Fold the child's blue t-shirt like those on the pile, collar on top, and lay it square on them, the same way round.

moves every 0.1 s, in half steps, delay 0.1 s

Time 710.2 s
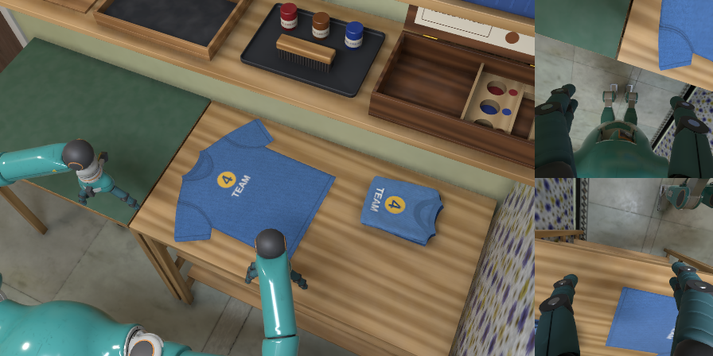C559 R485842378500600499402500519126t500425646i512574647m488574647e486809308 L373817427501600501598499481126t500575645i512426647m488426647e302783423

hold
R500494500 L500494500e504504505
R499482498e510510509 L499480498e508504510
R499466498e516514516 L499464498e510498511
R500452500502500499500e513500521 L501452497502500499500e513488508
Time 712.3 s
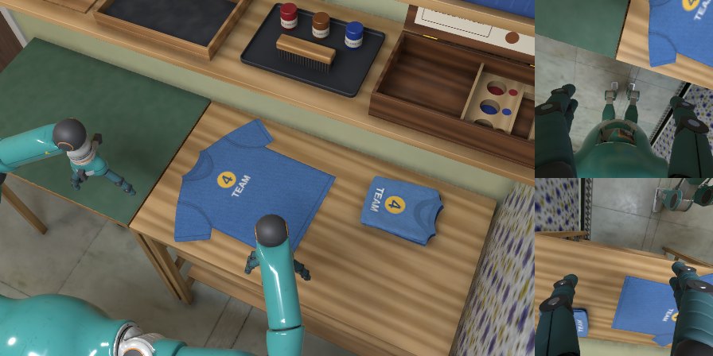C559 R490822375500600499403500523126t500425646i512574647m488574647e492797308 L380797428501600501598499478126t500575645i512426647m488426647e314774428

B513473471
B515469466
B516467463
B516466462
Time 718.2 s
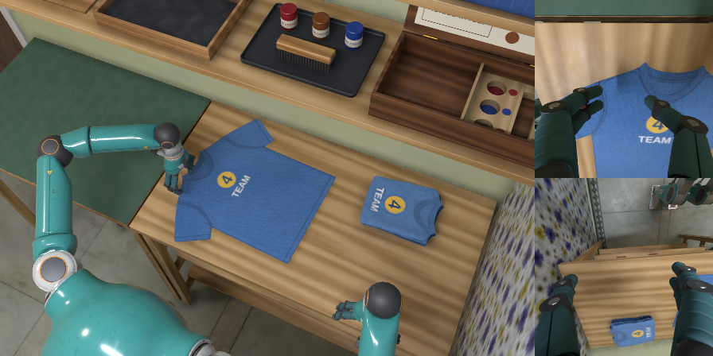C559 R540827344494600507410492544126t500425646i512574647m488574647e524804277 L413857468500600500548500588058t500538645i512463647m488463647e340793453

R503516516508494504500e506522506
R502518518508494506500e508522510
R501518521506494506500e508524510
R498518524508492506500e509524514
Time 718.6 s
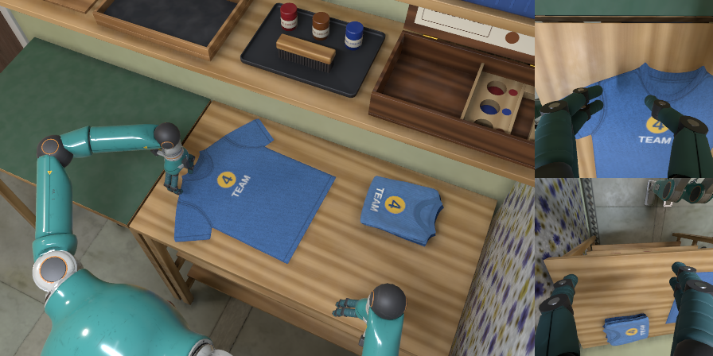C559 R540831347490599512409486540126t500425646i512574647m488574647e525808278 L413858468500600500548500588058t500538645i512463647m488463647e340793453

R497518528508490506500e510526516
R496520533508490506500e511526520
R495520535508490506500e512528523
R492518539508488506500e511528528 Le500498500
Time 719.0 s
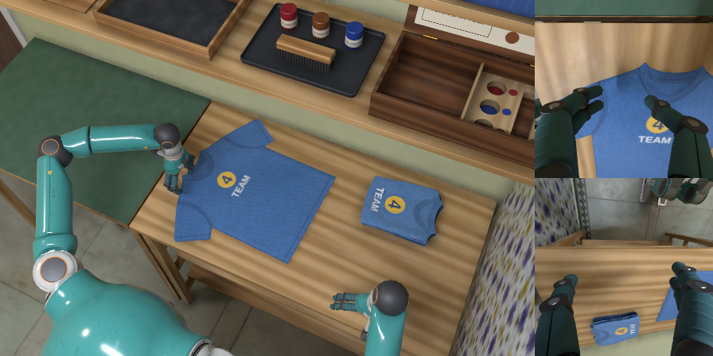C559 R539835355484597517407479531126t500425646i512574647m488574647e528815283 L413858468500600500548500588058t500538645i512463647m488463647e340794453

R491516543508486506500e513526532 Le500498500
R488514546510486505500e511524534 Le500500500
R485514549508486506500e511522534
R484510552508484504500e511518540 Le501492497
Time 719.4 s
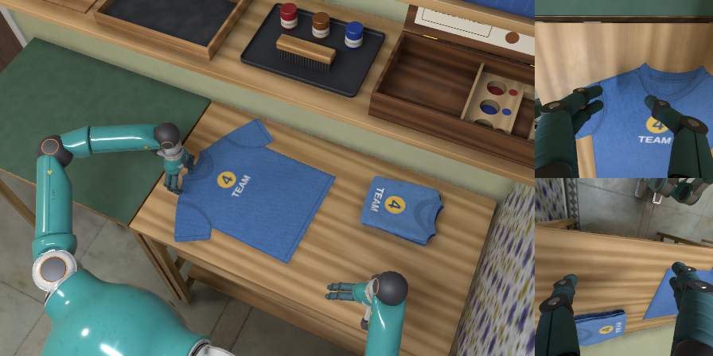C559 R537839365478595521405474519126t500425646i512574647m488574647e531820291 L413858468500600500548500588058t500538645i512463647m488463647e340794453

R480510553508482504500e512516542
R474512555508478504500e510514543
R468522555506472504500e510518547
R462528555503466503500e508522556
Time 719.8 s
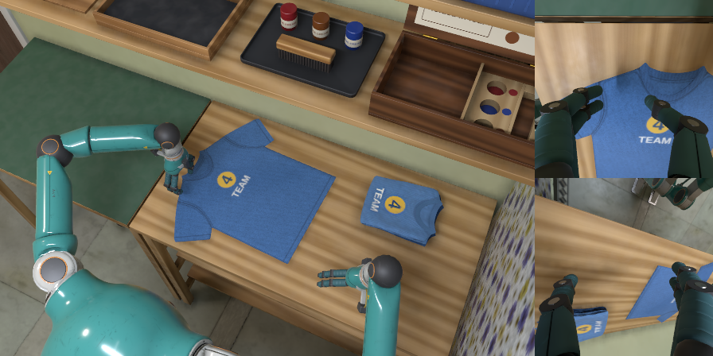C559 R531842377471593521404470501126t500425646i512574647m488574647e533823301 L413857468500600500548500588058t500538645i512463647m488463647e340792453

R456534553503464503500e507522559
R453530554503462501500e505510553
R449530551501462502500e504506556
R449526549500460500500e502504563
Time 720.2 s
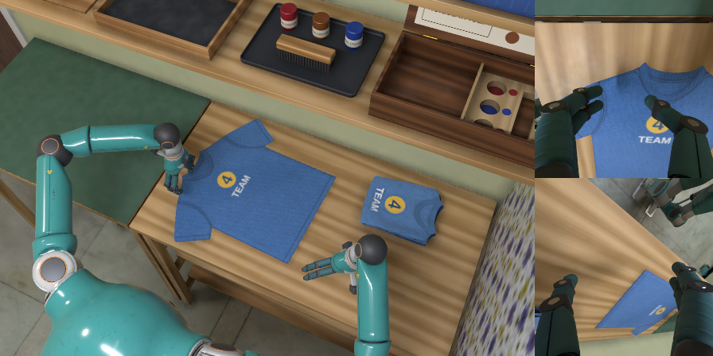C559 R522848387465593514408469477126t500425646i512574647m488574647e534826311 L413858468500600500548500588058t500538645i512463647m488463647e340793453

R448522545501460497500e499502561
R447518543501462497500e498494558
R448516539501462497500e496490558
R451514536501462496500e495488554
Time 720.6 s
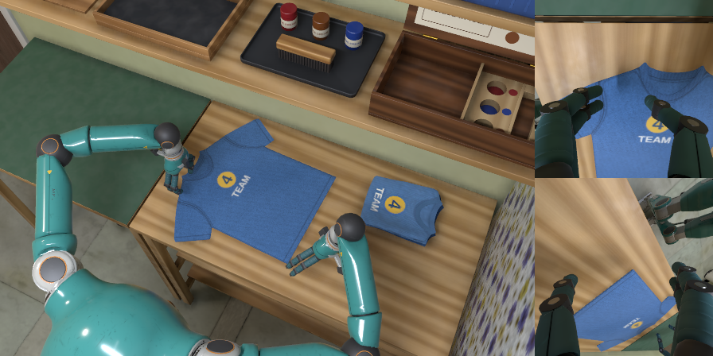C559 R510853397464593503419470450126t500425646i512574647m488574647e534825324 L413858468500600500548500588058t500538645i512463647m488463647e340792453

R456512534500466494500e493482555
R461510534501470491500e492476551
R468508536503474489500e492474545
R475508538504478486500e490474546
